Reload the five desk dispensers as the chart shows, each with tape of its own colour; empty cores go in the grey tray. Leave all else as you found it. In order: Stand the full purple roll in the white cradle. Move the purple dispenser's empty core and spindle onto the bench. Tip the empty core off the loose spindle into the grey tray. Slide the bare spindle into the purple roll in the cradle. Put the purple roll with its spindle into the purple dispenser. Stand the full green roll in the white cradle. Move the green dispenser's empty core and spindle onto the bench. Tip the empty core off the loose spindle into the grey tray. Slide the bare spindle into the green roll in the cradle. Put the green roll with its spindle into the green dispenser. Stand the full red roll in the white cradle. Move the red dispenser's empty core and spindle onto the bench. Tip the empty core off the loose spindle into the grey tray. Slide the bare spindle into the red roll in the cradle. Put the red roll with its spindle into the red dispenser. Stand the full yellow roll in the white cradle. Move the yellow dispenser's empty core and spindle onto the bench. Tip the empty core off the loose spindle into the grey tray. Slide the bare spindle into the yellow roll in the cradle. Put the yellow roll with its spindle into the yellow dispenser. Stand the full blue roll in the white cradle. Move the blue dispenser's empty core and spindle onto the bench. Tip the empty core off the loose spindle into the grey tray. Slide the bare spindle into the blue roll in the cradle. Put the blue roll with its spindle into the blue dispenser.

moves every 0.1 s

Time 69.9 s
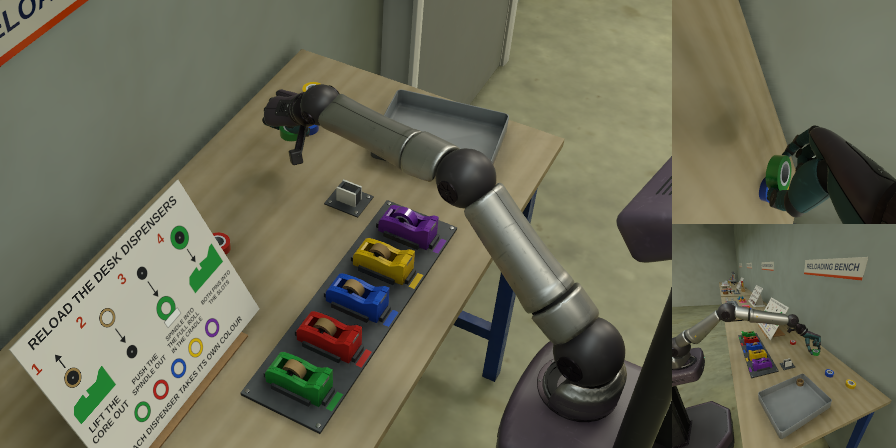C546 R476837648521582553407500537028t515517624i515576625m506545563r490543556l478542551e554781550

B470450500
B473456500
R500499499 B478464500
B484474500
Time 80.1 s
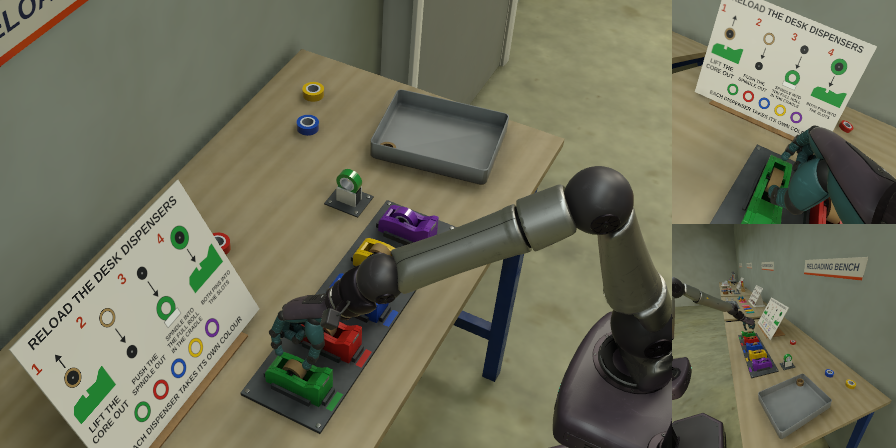C546 R478840503482595474414498551024t515520625i515574625m506544574r490540566l479539560e591751506

R502502500500500500500
hold
hold
R501499501
hold
hold
R501499500
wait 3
R502499502
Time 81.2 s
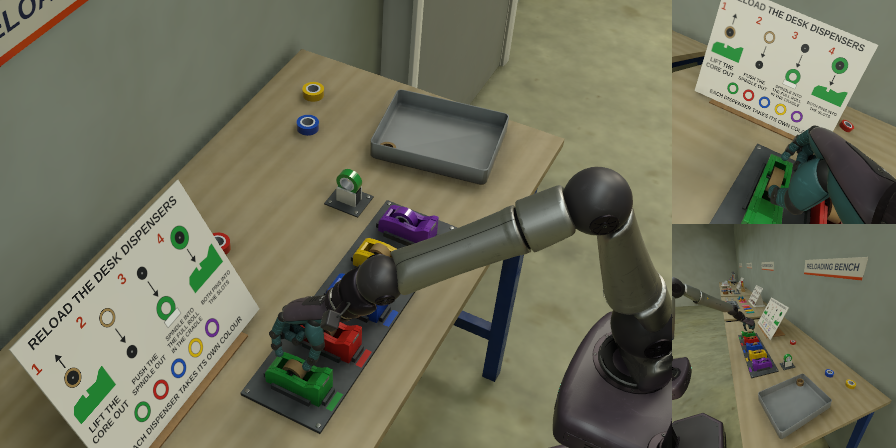C546 R478840503482595474414498551024t515520625i515574625m506544574r490540566l479539560e591751506

hold
hold
hold
R502504500
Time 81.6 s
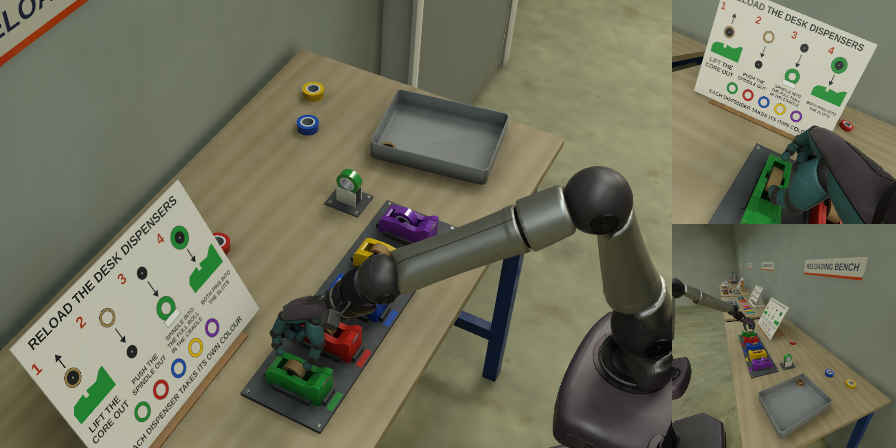C546 R478840503482595474414498551024t515520625i515574625m506544574r490540566l479539560e591751506

R503510500
R503514500
R502514500
R502511500
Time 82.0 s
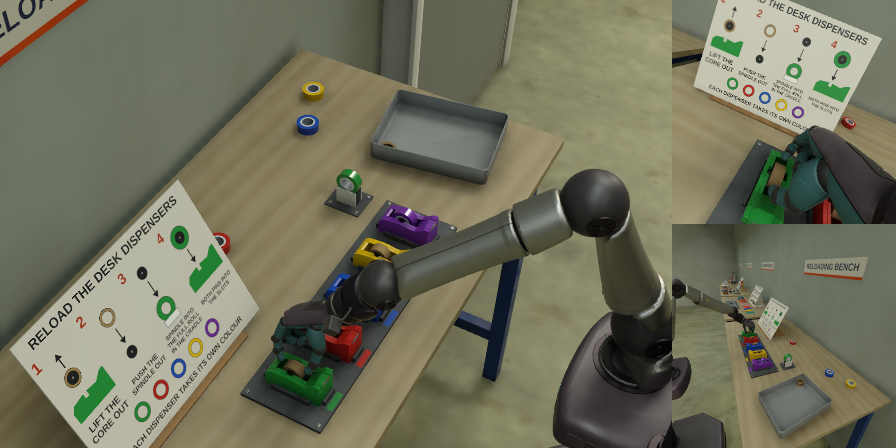C546 R479844503482595474414498551024t515520625i515574625m506544574r490540566l479539560e590752505

R501508500
hold
hold
hold
Rt500506500i500496501
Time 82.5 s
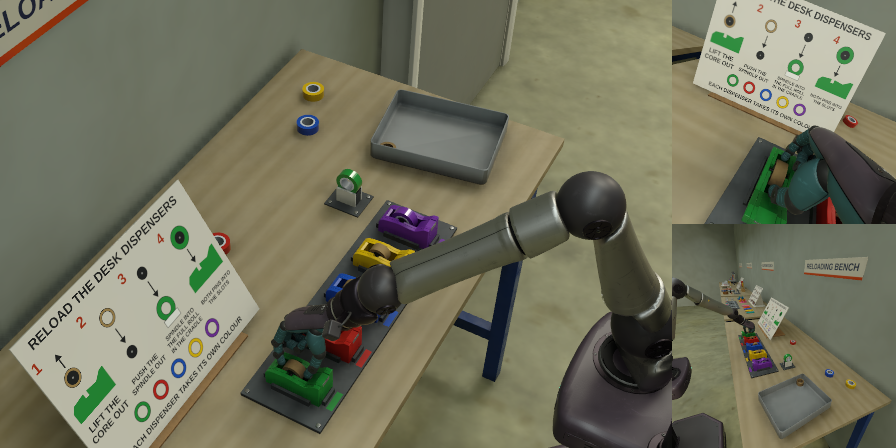C546 R479847503482595474414498551023t515521625i515574625m506544574r490540566l479539560e589752505

hold
Rt500506500i500496500
Rt500501499
Rt500505498i500493498m500500499r500500499l500500499
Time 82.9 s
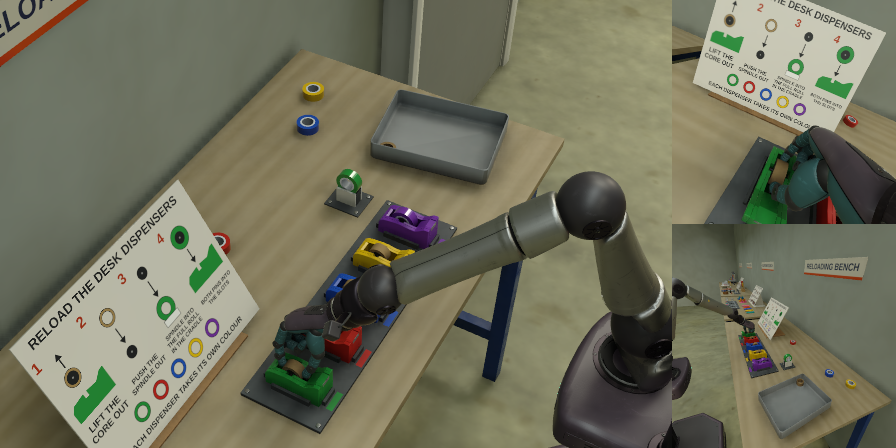C546 R479847503482595474414498551018t515524625i515571626m506544574r490540566l479539560e589752505

Rt501510498i501489498m500500497r500500497l501500497
Rt501513497i501488497
Rm500500497r500500497
Rm500500497r500500497l501500498
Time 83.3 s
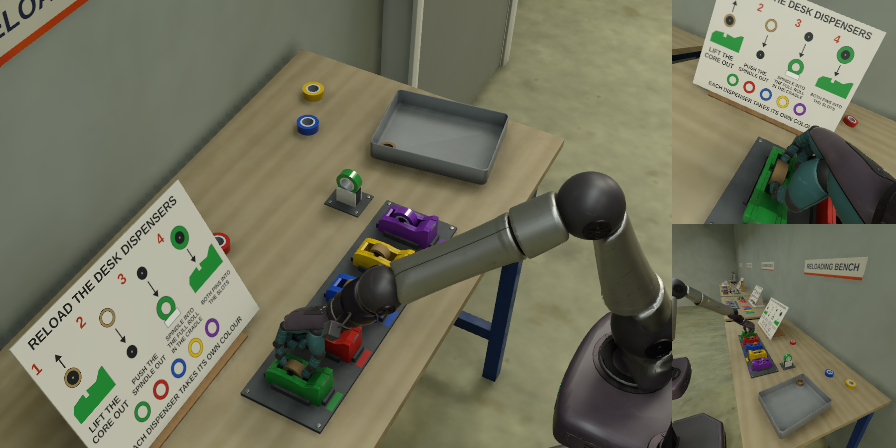C546 R479847503482595474414498551017t515525624i515570625m506544571r490540563l479539557e589752505

Rm500500497l501500498
Rm500500497r500500497l500500498
Rm500500497r500500497l500500498
hold
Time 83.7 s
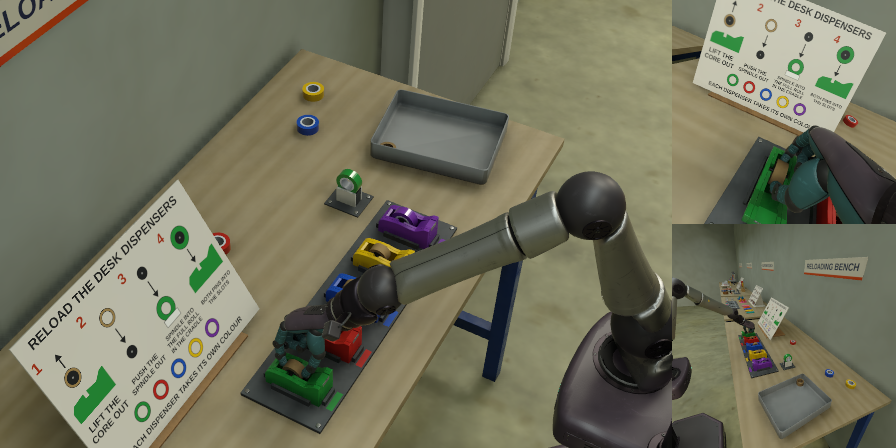C546 R479847503482595474414498551016t515525624i515570625m506544567r490540560l479539555e589752505

Rm500500497r500501497l500501498
R501496500
R501491500
R501482501t500511498m500501498r500501499l500501498
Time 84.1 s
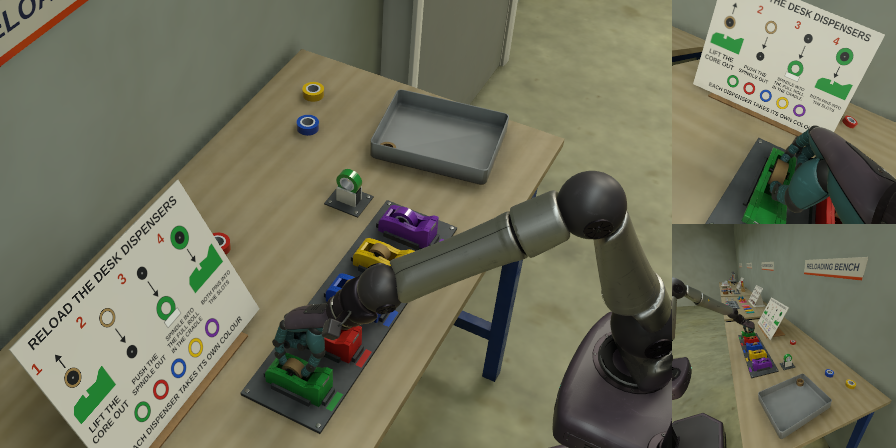C546 R479845503482595474414498551016t515525624i515570625m506544564r490541557l479540552e589752505

R502473503
R502466513500500499500
R502463529499500498500i502489498r499501499
R502465546498500497500
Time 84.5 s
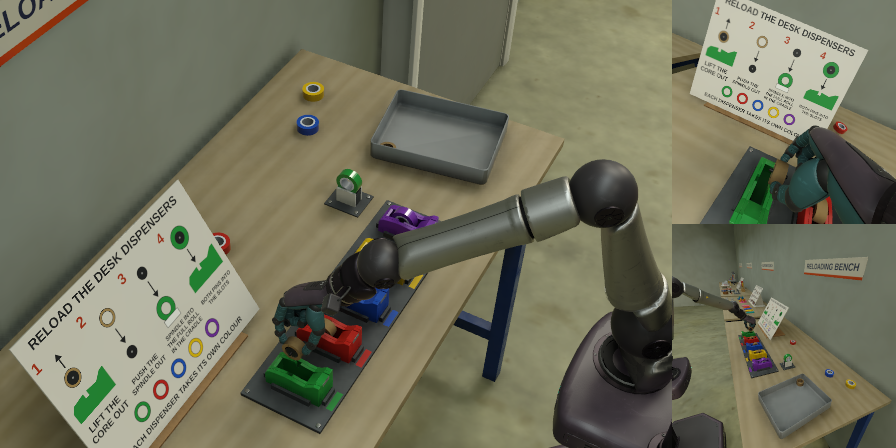C546 R479834509484595474414499551017t515525624i515570625m506545563r490542556l478541551e593750509

R502469556497500496500
R503474561497500496500
R503480563497499495500
R503487565497500496500
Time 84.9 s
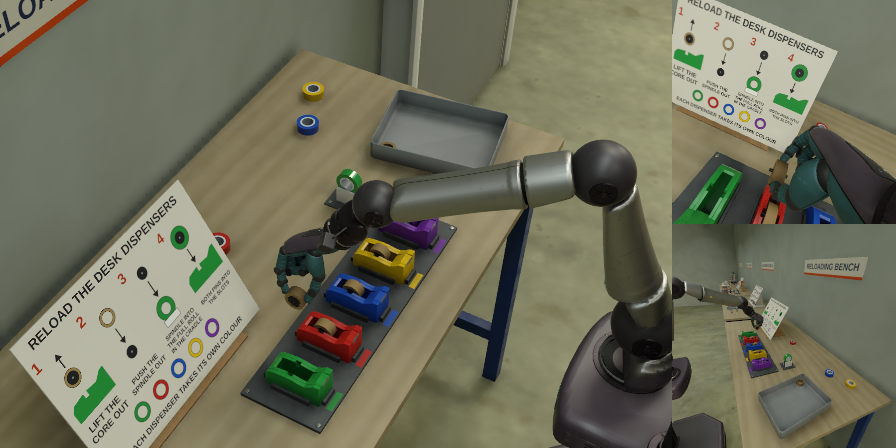C546 R480826530489595471414505551017t515525624i515570625m506545563r490542556l478541551e595750519

R502493566498500496500
R503499566498500496500
R503506565498500496500
R503514563497500496500
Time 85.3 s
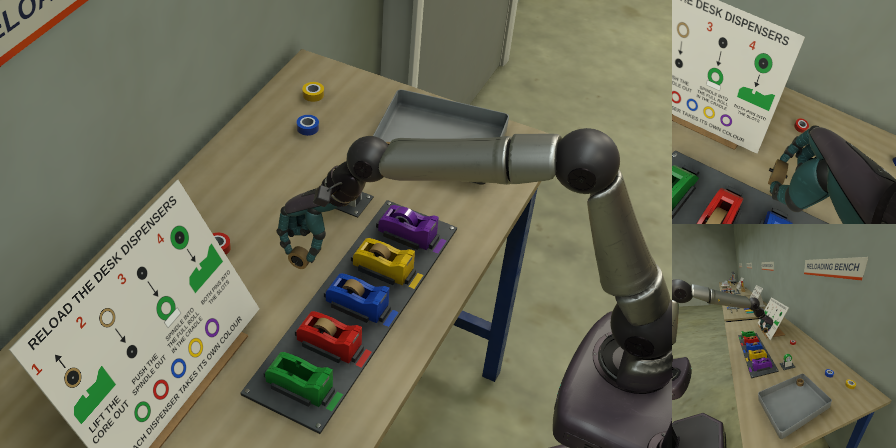C546 R481826552494595468414511550017t515525624i515570625m506545563r490542556l478541551e591753529

R503523561497500496500
R503531558497500496500
R502537554498500496500
R502538547498500496500
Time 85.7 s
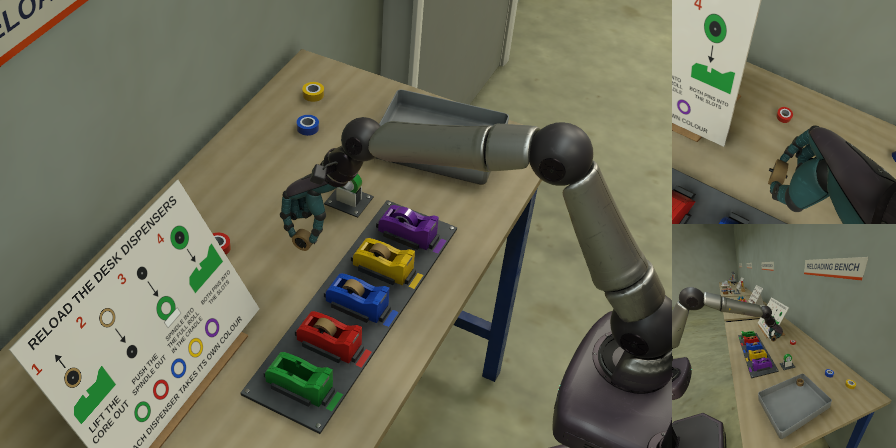C546 R481837572499594465415517550017t515525624i515570625m506545563r490542556l478541551e585760540

R502536539499500497500
R502532527499500498500
R502529515
R501524506
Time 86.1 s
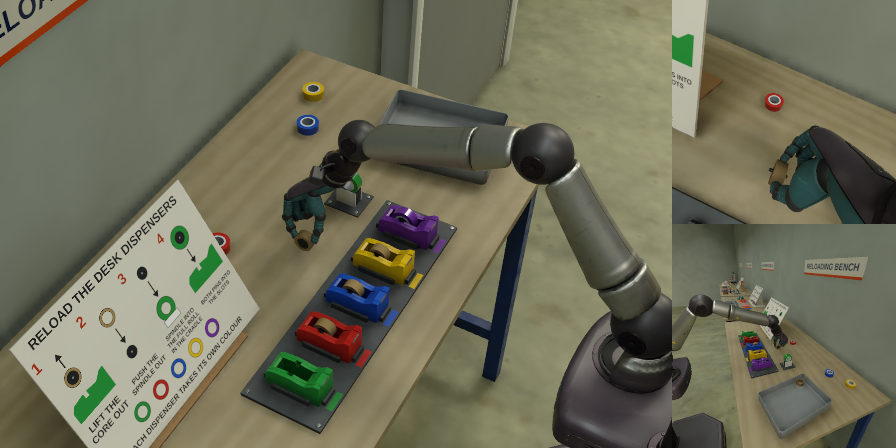C546 R482849581501593464415520549017t515525624i515570625m506545563r490542556l478541551e580767548

R501517501
R501510500t502512497r500501500
hold
Rt501506499i501494499
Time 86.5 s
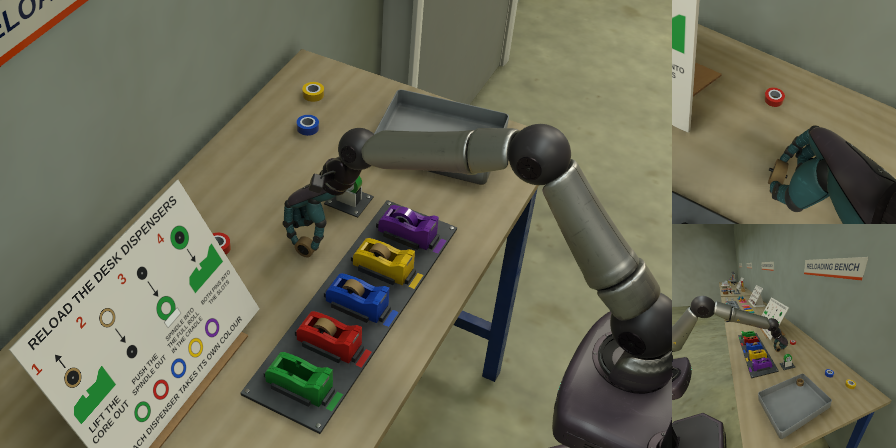C546 R482852581501593464415520549017t515526624i515570625m506545563r490543556l478541551e579768550

Rt499500500i500499500r500499500
Rt499497500i500502500
Rt500496500i500504500
Rt500493500i500507500m500499503r500499502l500499501
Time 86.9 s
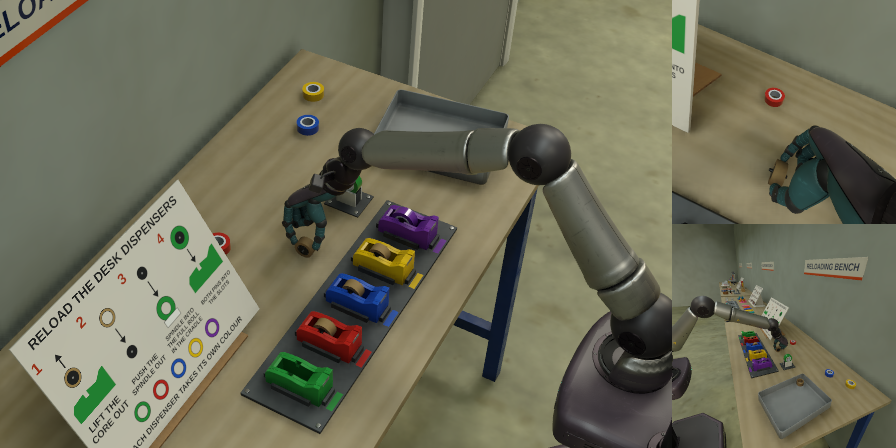C546 R482852581501593464415520549022t515522624i515573626m506545563r490542556l478541551e579768550

Ri500505500m500500506r500498503l501498505
Ri499502500m500500506r500499506
Rm500500506
Ri500499500m500499505r500500503l500500502
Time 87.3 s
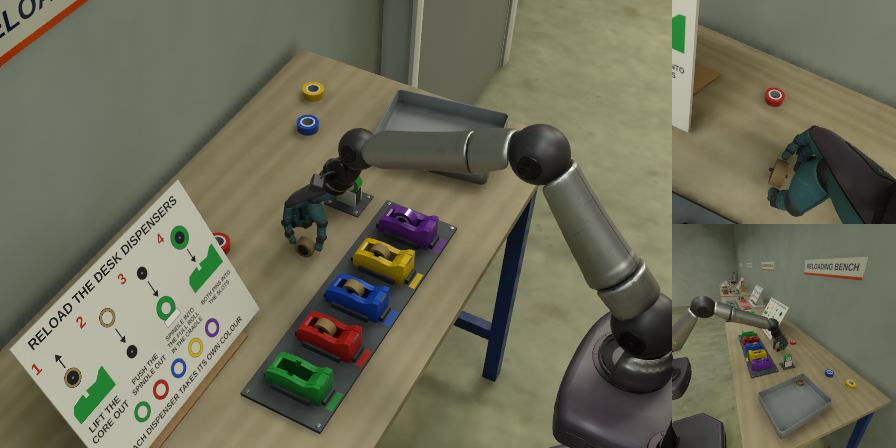C546 R482852581501593464415520549028t515517625i515577626m506544570r490540562l479539556e579768550

Rm500499504r500500502l500500502
Rm500500503r500500502
Rr500500502l500500502
Rr500500502
Rr500500502l500500502
hold
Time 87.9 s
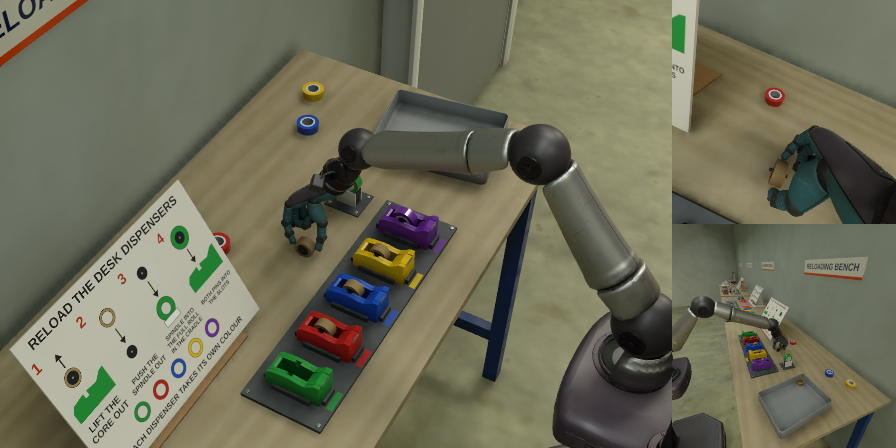C546 R482852581501593464415520549028t515517625i515576626m506544574r490540566l478539559e579768550

Rl501500501
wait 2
R500499497504499499500
R499499495509498498500
R498498491515496497500
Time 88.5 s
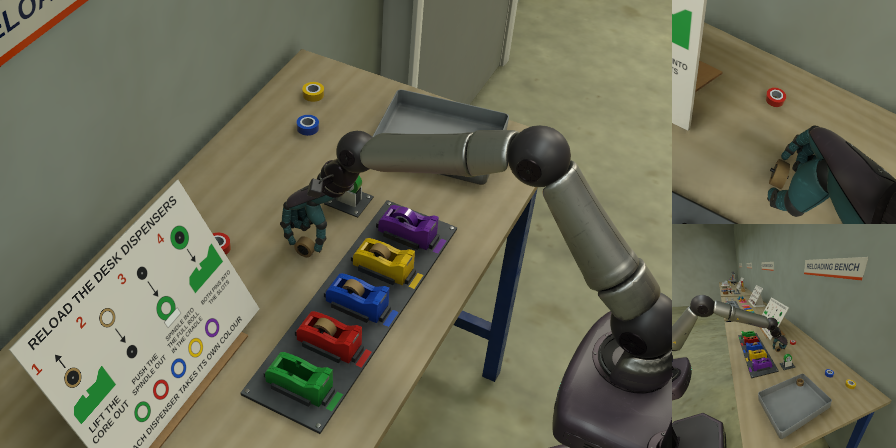C546 R481853581503595470415518549028t515517625i515576626m506544574r490540566l479539560e579767548

R497498489519495497500
R496498488521495497500
R496500487522496497500
R495502486522498497500
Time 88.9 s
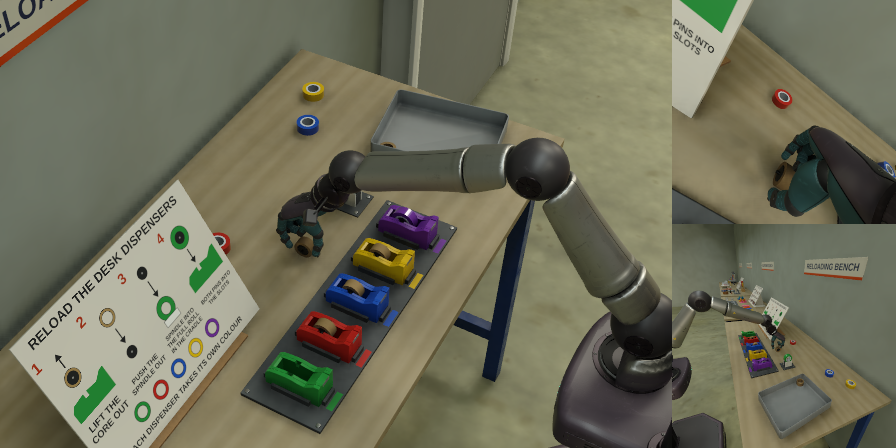C546 R480853577508600494413510548028t515517625i515576626m506544574r490540566l479539560e576764537

R494502486521499497500
R490502490518499497500
R486502497515499498500
R482501504512499498500
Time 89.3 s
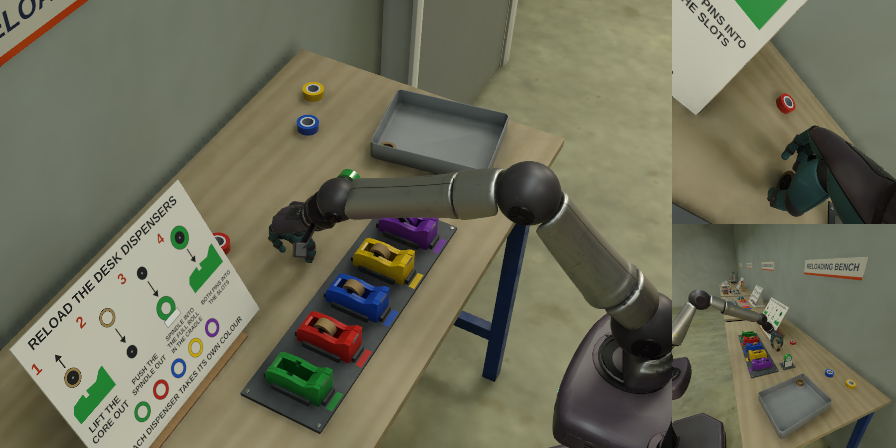C546 R477854575511598513413503548028t515517625i515576626m506544574r490540566l479539560e571765524

R482500509510500498500
R488499510507500499500
R496499509
R501499506
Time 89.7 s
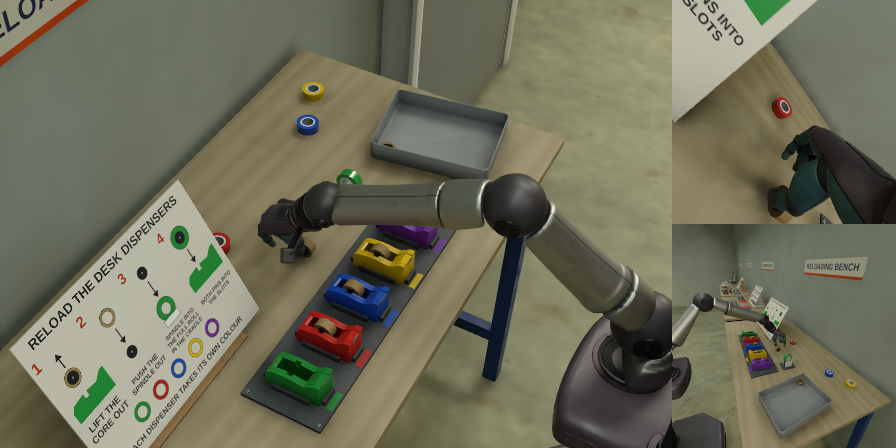C546 R472854579513597523412500548028t515517625i515576626m506544574r490540566l479539560e566769522

R503500504
R503501503
hold
R502500503
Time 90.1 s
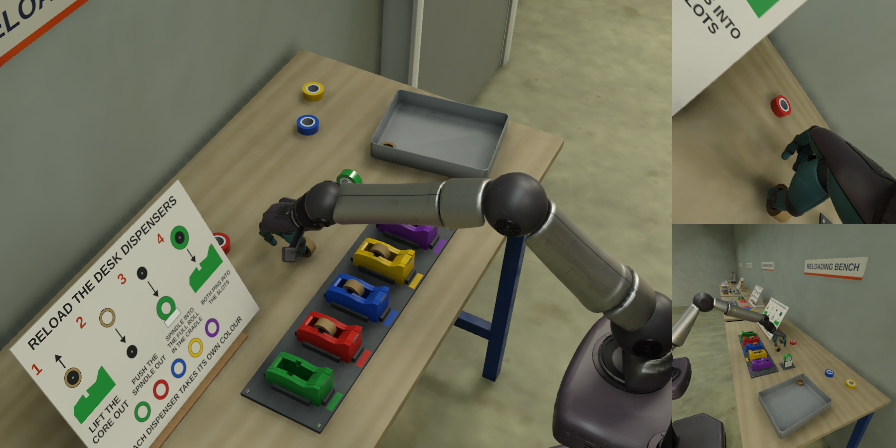C546 R472854580512597523412500548028t515517625i515576626m506544574r490540566l479539560e566769522

R502500503
R503500503
R503500502
hold
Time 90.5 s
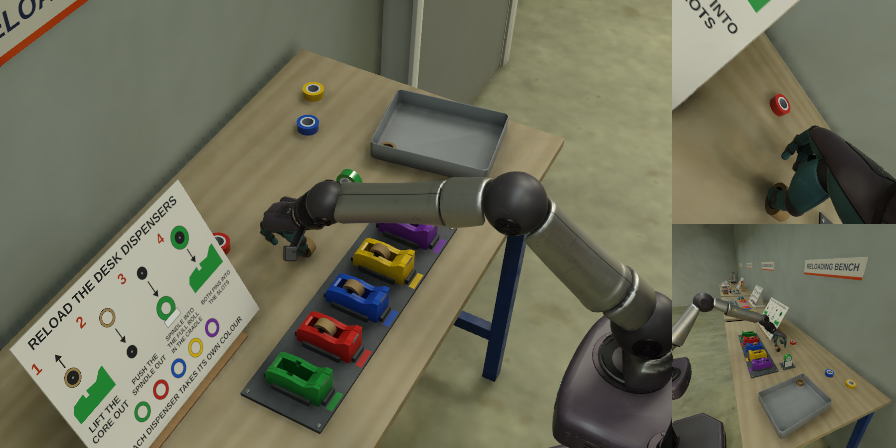C546 R473854580512597523412500548028t515517625i515576626m506544574r490540566l479539560e566769523

Rt501506500i500495500
R503496498498500501500
R505492494496500502500t501502500i500498500
R512482491491500505500t500505499i500495499m500500499r500500499l500500499
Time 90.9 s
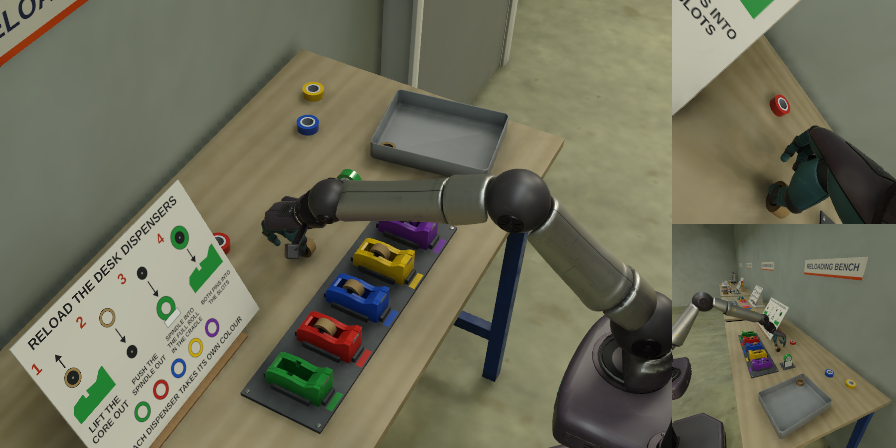C546 R474853579511597520412500548022t515521625i515572626m506544574r490540566l479539560e567768523

R519475490486500507500t499500500i500499500m499500500r500500501l500499500
R524476501482500509500t500504499i500495499r500500499l500500499
R525483513480500510500t501507499i501492499m500500497r500500498l500501498
R523492525479500511500t500500501i500501500m500500501r500501500l500501500
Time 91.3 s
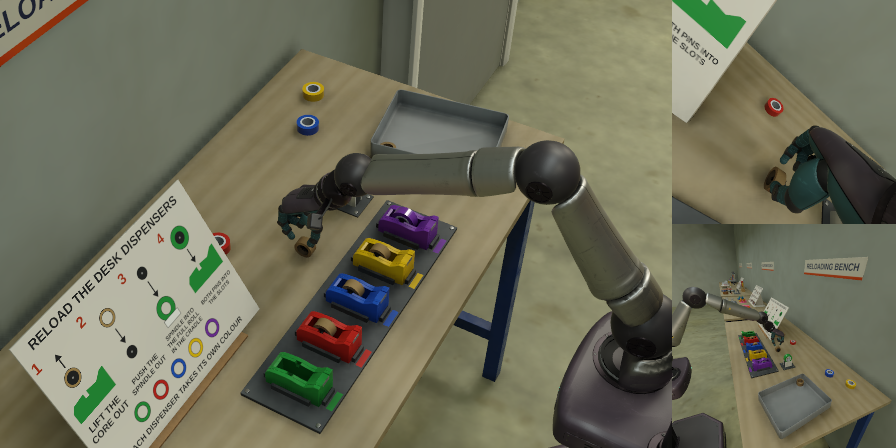C546 R481846579501600500412501548013t516527624i516566625m506544572r490540565l479540558e578761531

R520499529479500512500t499498501r500500501l500500501
R514508523480500511500t499496501i499505501m500500502
R508514513482500511500
R503516505485500508500
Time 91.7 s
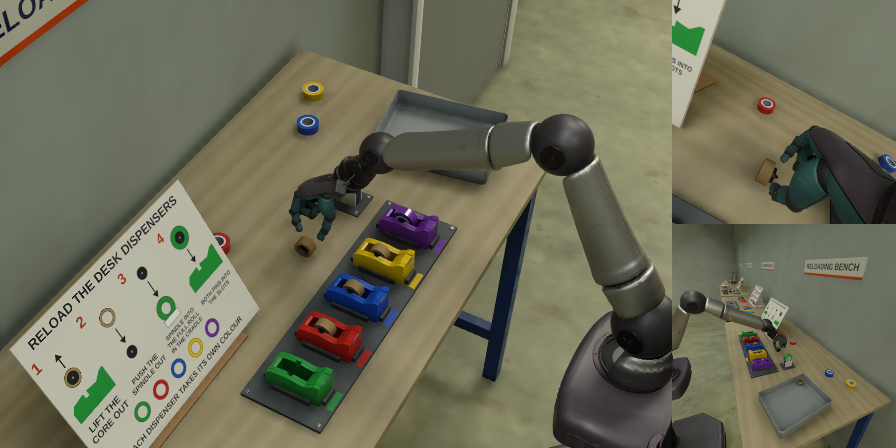C546 R484849585487597477412500548019t515523625i515571626m506544574r490540566l478539559e587762548

R502515501489500506500
R501514500
R501512500
R501508500
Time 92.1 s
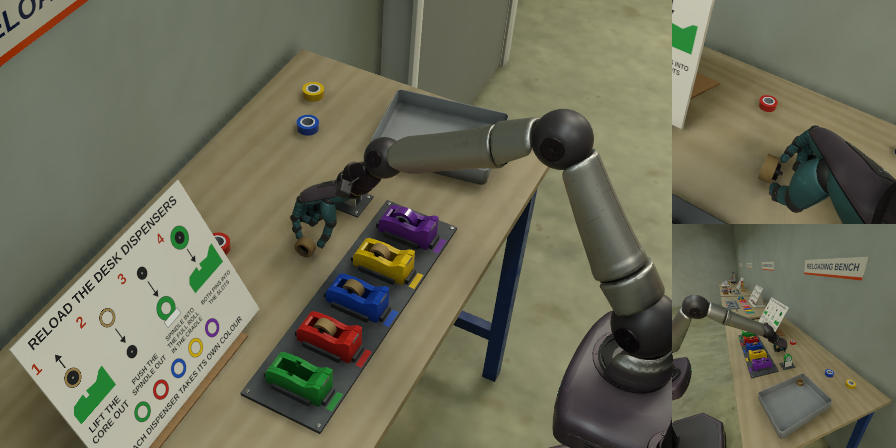C546 R484854585484594470412500548019t515523625i515571626m506544574r490540566l478539559e589765555

hold
hold
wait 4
R500499500500501501500t500502500i500498500
hold
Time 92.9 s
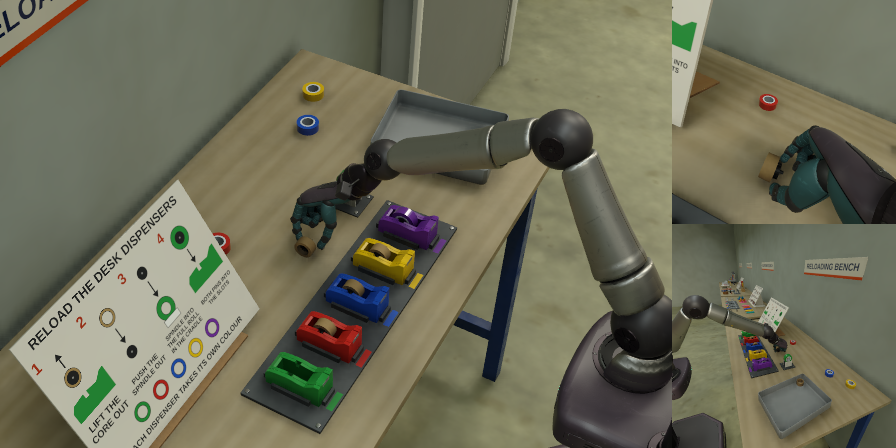C546 R484854585484594470413500548019t515523625i515571626m506544574r490540566l478539559e589765556

R500499499
hold
R500499498
hold
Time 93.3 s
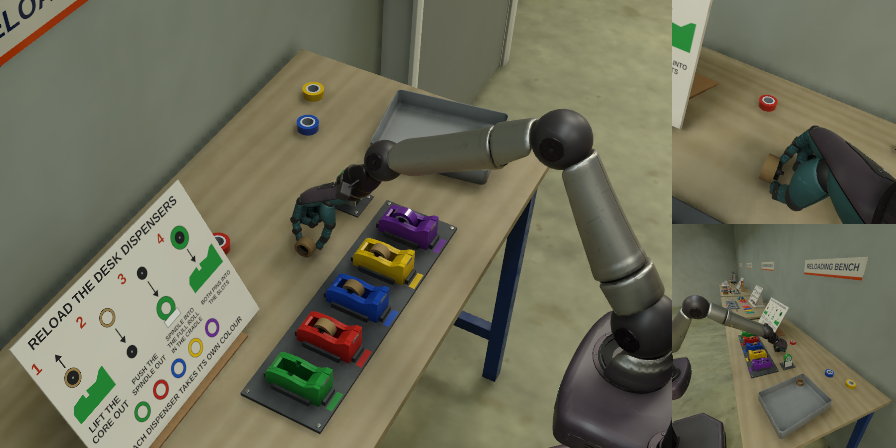C546 R484854585483594470413500549016t515525625i515569626m506543574r490540566l478539559e589765556

Rt500506500i500494500
hold
Rt500506500i500494500
Rt500502499i500497499
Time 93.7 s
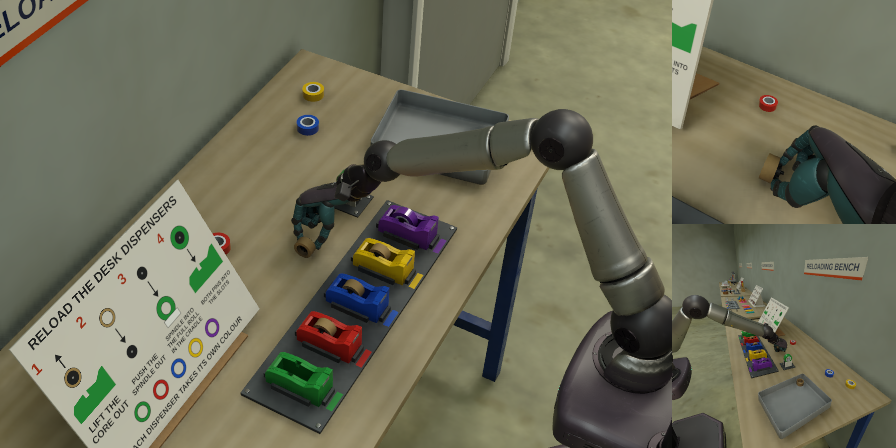C546 R484854585483594470413500549011t515529625i515565626m506543574r490540566l478539559e589765556

Rt501506498i501493498m500500499r500500499l501500499
Rm500500497r500500497l501500497
hold
Rm500500497r500500497
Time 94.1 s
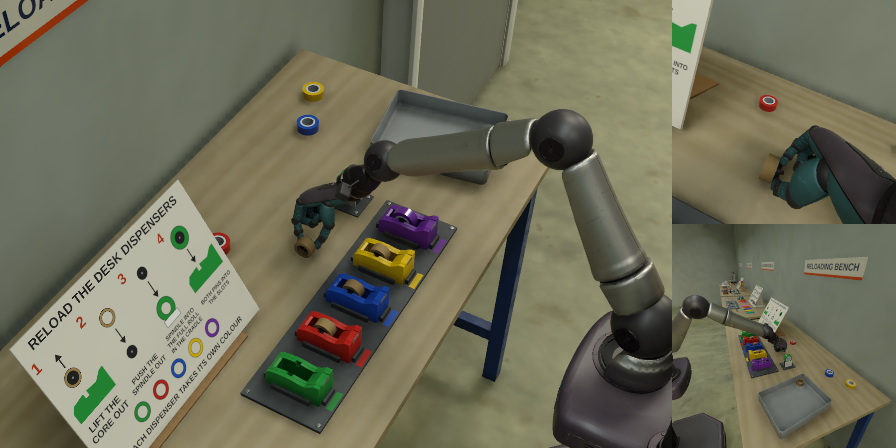C546 R484854585483594470413500549010t515529624i516564626m506544572r490540564l479539557e589765556

Rt500506499m500500497r500500497l500501498
hold
Rm500500497r500501498l500501498
hold
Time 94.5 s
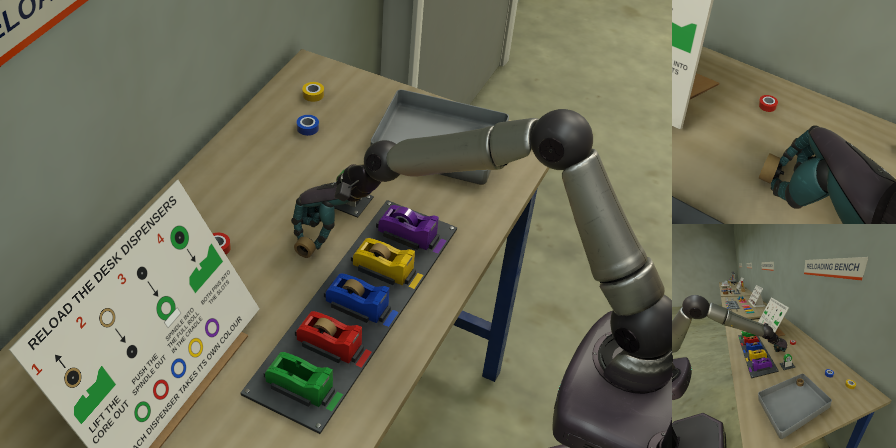C546 R484854585483594470413500549010t515529625i516564626m506544568r490541561l479540555e589765556

R502495501498500501500t501508498i501492498m500500498r500501499
R502488501494500503500m500500498r500501498l500500499
R505478505492500504500m500501498l500501498
R510470511493500503500t501508498
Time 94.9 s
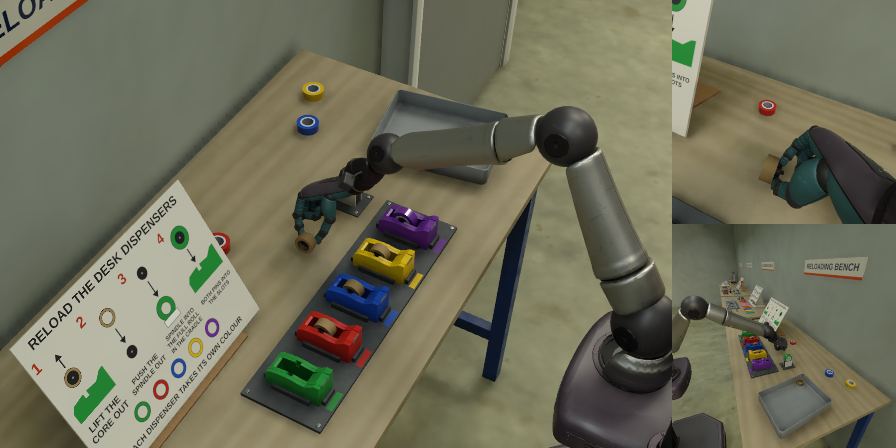C546 R484850585480591464413500549010t515530625i516564626m506544566r490542559l478541553e591765557

R515460517496501502500m500501499r499501498
R521453523
R524447527
R527446529
